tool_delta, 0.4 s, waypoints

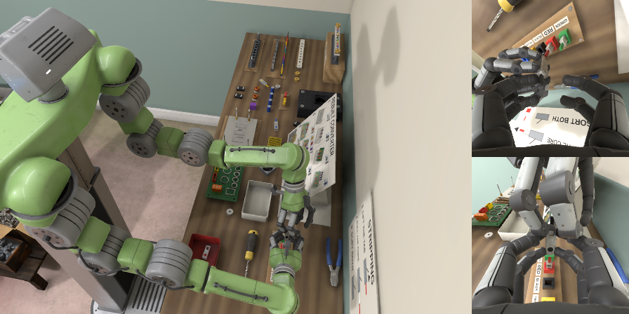R 166 1037 522, 17 35 92, 98 -7 -16, 10, tips 19 -11 146, 18 15 146, -18 13 146, -18 -14 146. L 197 1019 530, 12 88 -46, 68 27 69, 32, tips 18 24 131, 18 -24 131, -18 -25 131, -18 24 131. Base. Camera 1990, 0 78 63, 100 0 0

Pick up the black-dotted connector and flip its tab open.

R501500500500500500490t500523487i500465480m500465479r500533481 L504503514500496500499t500500501i500501500m500500500r500500500 B500500500
